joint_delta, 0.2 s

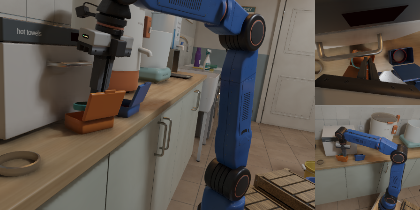R joints -11 3 86 -9 87 73, 848 3 65, 8 -14 -99, -88 -48 0, 7. Camera 1016 608 211, -48 -85 -22, -88 46 11

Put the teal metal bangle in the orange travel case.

R502499504503497500493
